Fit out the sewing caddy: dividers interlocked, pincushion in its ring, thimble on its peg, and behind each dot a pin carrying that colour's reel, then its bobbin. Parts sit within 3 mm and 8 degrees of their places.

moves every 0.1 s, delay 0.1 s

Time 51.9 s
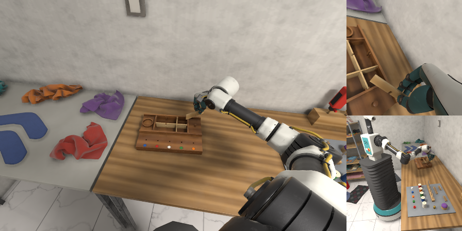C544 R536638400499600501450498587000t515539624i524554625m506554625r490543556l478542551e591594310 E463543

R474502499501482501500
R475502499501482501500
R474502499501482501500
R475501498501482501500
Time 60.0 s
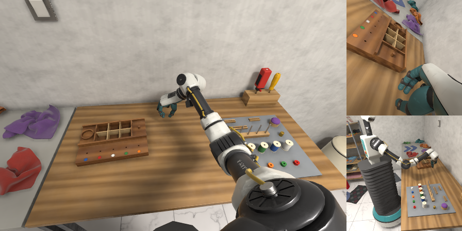C544 R498645399492600505401491507017t515531625i524562625m506563626r490540566l478539559e543608323 E463543

B478468443
B481472450
R498498498 B484476457
B488481467
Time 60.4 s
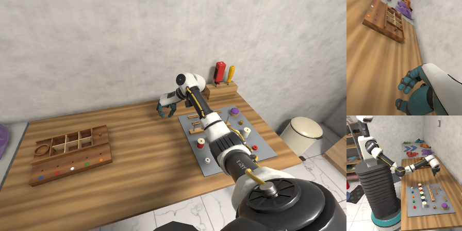C544 R497645399492600505401491507017t515531625i524562625m506563626r490540566l478539559e543608323 E463543

B492487478
B496494489
hold
hold
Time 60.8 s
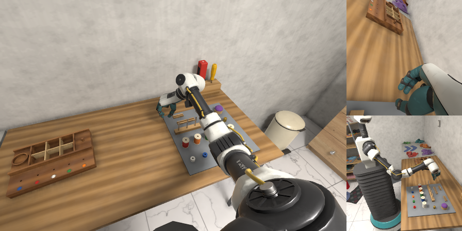C544 R497645399491600505401491507017t515531625i524562625m506563626r490540566l478539559e546608323 E463543

hold
hold
hold
hold
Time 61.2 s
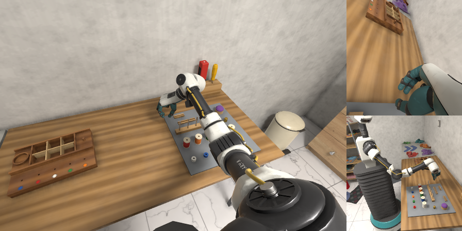C544 R498645400492600505401492507017t515531625i524562625m506563626r490540566l478539559e548608323 E463543

hold
hold
R505496500500504500500t500492500i500508501m500508500
R512495503500508500500t500480500i500520501m500520500
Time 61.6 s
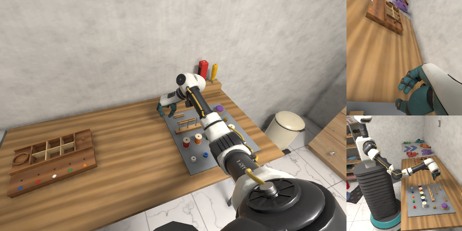C544 R498645400492600505401491507017t515531625i524563625m506563626r490540566l478539559e548608323 E463543

R520495505500512499500t500476500i500524500m500523500
R524495507499515499500
R527495508499518499500i500507499
R528495508500519499500
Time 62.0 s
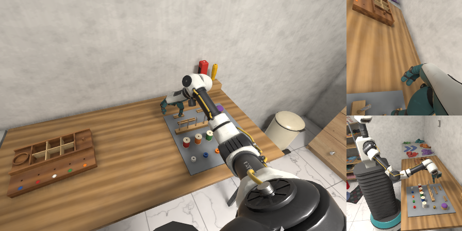C544 R506643403494600505404493525065t515507625i524587626m506587626r490540566l478539559e554608321 E463543

R528495508500519499500
R528495509500518500500
R528496509499518500500
R528496509499518499500
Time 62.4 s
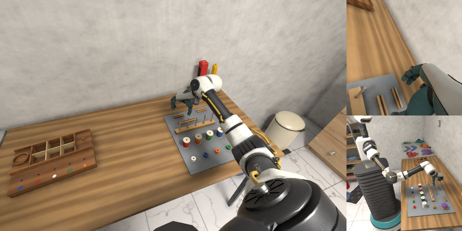C544 R518642407496600506413493550067t515505625i524588625m506588626r490540566l478539559e564607319 E463543

R528496508499519499500
R528496508500519499500
R528495508500519500500
R528495509499519500500
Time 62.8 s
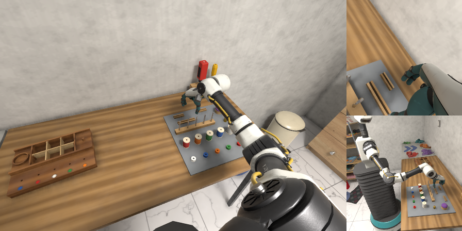C544 R529641411498600505430495571067t515505625i524588625m506588626r490540566l478539559e572605317 E463543

R528496509499518499500
R528496509499518499500
R528497509499518499500
R528497508499518500500
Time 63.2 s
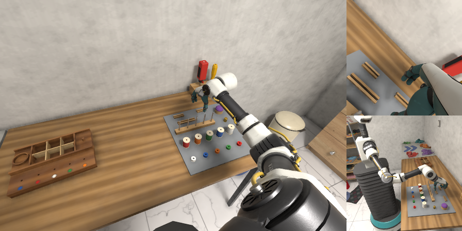C544 R541640415500600504451497587067t515505625i524588625m506588626r490540566l478539559e576602316 E463543

R527498508499518500500
R529498509499519500500
R528498509499519500500
R528499509500519500500
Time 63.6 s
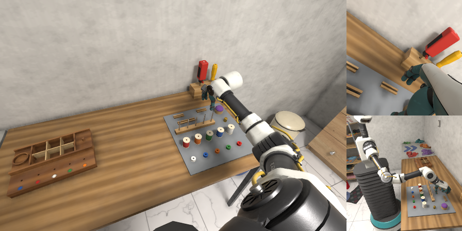C544 R553640419500600502475498597067t515505625i524588625m506588626r490540566l478539559e577600316 E463543

R528501508500519500500
R528502508499518500500
R525505508499517500500
R522508507499515499500
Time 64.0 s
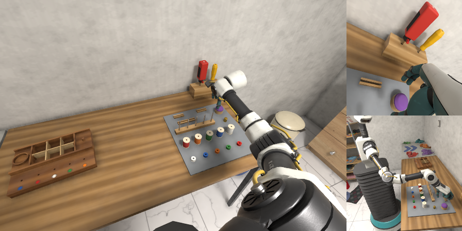C544 R564642423500600500501500600067t515505625i524588625m506588626r490540566l478539559e576600318 E463543

R516511504500511499500
R510511502500507499500
R505507500
R501501499500501500500
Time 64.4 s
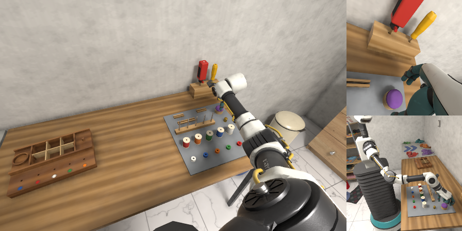C544 R570647426500600500515500599067t515505625i524588625m506588626r490540566l478539559e571601320 E463543

hold
hold
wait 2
R500506498t500504500i500494500m500495500
R500513497
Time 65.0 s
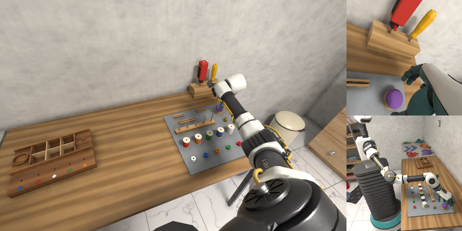C544 R571647426500600500516500599067t515505625i524588625m506587626r490540566l478539559e570601320 E463543

R500517497t500504500i500495500m500495500
R499515498t500504500i500495500m500495500
R499512498501500500500i500495500m500494500
R500506498t500504500i500495500m500494500
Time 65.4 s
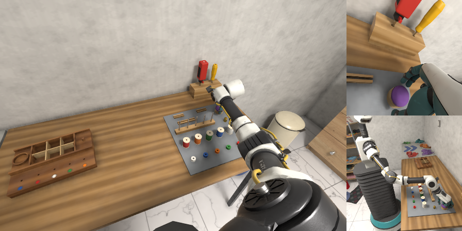C544 R571654425500600499516501599054t515511625i524580625m506580626r490540566l478539559e568603320 E463543

R500502498t500504500i500495500m500494500
Rt500504500i500495500m500494500
Rt500504500i500495500m500494500
Rt499505500i500495500m500494500
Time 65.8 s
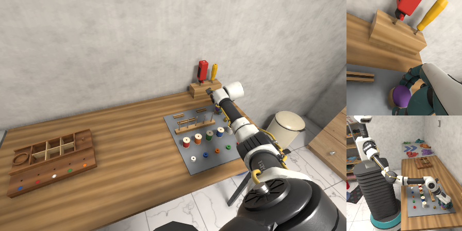C544 R571656425500600500516500599043t516515625i524573625m506573626r490540566l478539559e567604320 E463543

Rt499500499i500495500m500499499
Rt500504499i500499500m500498499
Rt501510499i499499499m500496498r500500498l501500499
R500494498t502514498i499497499m500494498r500500497l501500497
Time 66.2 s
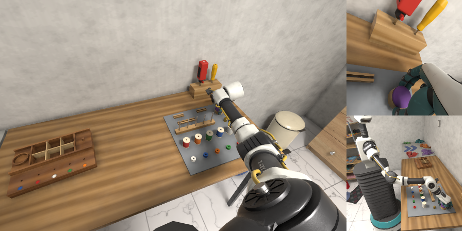C544 R571656425500600500516500599041t515515624i524571626m506571625r490540566l478539559e567604320 E463543

R499488497i499495499r500500497
R499479493i499494499m500493498r500500497l501500497
R498472487t500512499r500500497
R497465481r500500497l500500498
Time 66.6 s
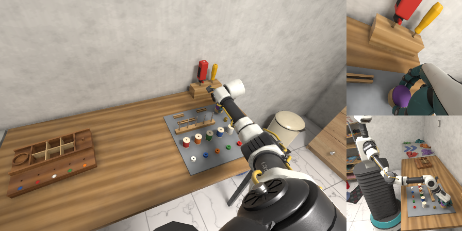C544 R571651424500600500516500599040t516517624i523572625m506571625r490540562l479539556e570603319 E463543

R495461477r500500497l500500498
R494463477
R494471479r500501497l500501498
R496481485
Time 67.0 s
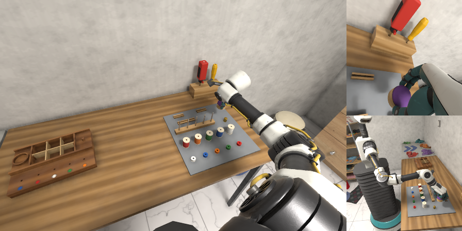C544 R568637416500600501516499599040t516516625i523571625m506571625r490540559l479540554e586596313 E463543

R498490492
R499496498t499512498i500494499r499501499l500501499
hold
hold
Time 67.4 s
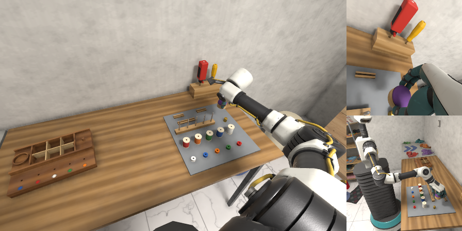C544 R568634413500600500516500599040t515516625i524571625m506571625r490542557l478541552e593589312 E463543

Ri499495499r500501499l500501499
B502506506
B507517517
B511529530
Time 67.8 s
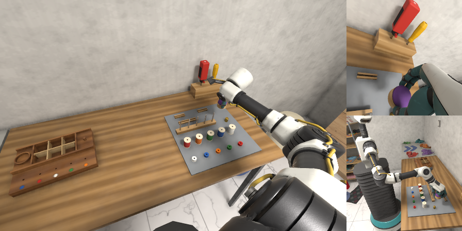C544 R567635413499600500516500599040t515516624i524571625m506571625r490542556l478542551e592589311 E463543

B515541541
B518550549
B521557556
B521560560
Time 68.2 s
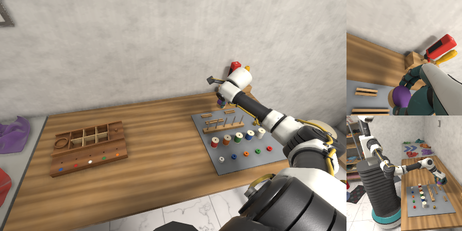C544 R566634413500600500516500599040t515516624i524571625m506571625r490542556l478542551e597588310 E463543

B521561561
Rt501513498r500501500 B520559559
B519553554
B516546547
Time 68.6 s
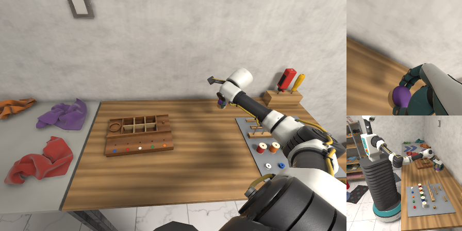C544 R568634413500600500516500599039t515516624i524571625m506571625r490543556l478542551e598589310 E463543

B513537538
B510526526
B505513513
hold
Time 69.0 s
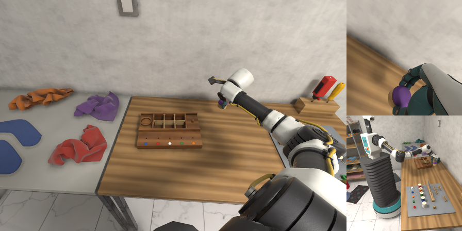C544 R569634414500600500516500599039t515516624i524571625m506571625r490543556l478542551e596589312 E463543

hold
hold
hold
hold
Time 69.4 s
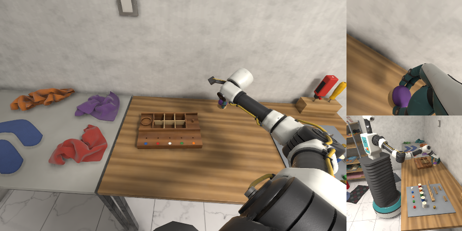C544 R568634413500600500516500599039t515516624i524571625m506571625r490543556l478542551e591589312 E463543

hold
hold
hold
hold
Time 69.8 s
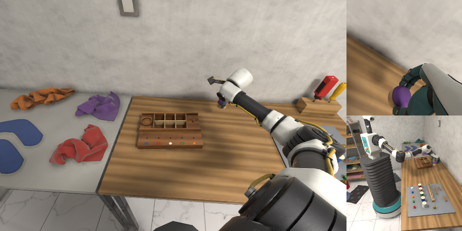C544 R568634413500600500516500599039t515516624i524571625m506571625r490543556l478542551e593589312 E463543

hold
R492497497500499500500
R483497496500497500500
R471499494500495500500
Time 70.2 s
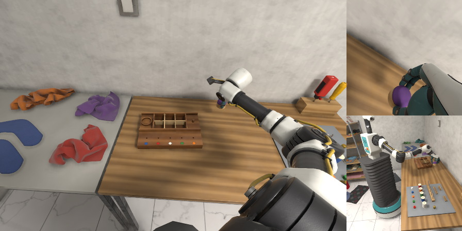C544 R566634413500600500515500599039t515516624i524571625m506571625r490543556l478542551e592589312 E463543

R461501493500493500500
R451503491500491500500
R445504490500489500500
R443504490501489500500
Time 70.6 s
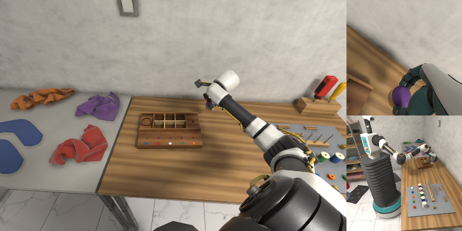C544 R549635410500600500504500600039t515516624i524571625m506571625r490543556l478542551e584599312 E463543

R442504490501489500500
R442505489500489500500
R443505489500489500500
R443504490500489500500
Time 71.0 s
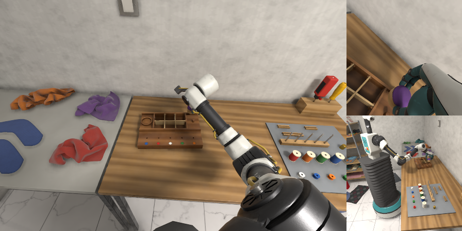C544 R526638406500600500488500599039t515516624i524571625m506571625r490543556l478542551e565613312 E463543

R443504490500489500500
R443505490500489500500
R444505489500490500500t502513498m500494499
R444505489501490501500
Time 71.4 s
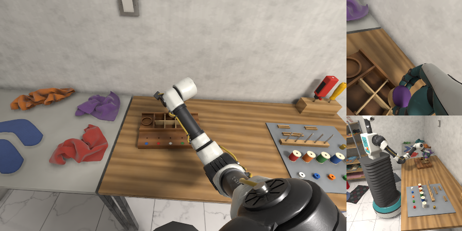C544 R503640402500600500473500596039t515516624i524571625m506571625r490543556l478542551e544620311 E463543

R444504489501490501500
R448505490501490500500
R454504492500491500500
R466504493500493500500
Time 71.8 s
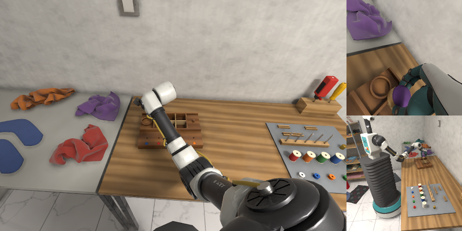C544 R481643399500600501460499592039t516517624i524572625m506571626r490543556l478542551e525621308 E463543

R477503495500495500500
R488501497
Rt500512498
hold
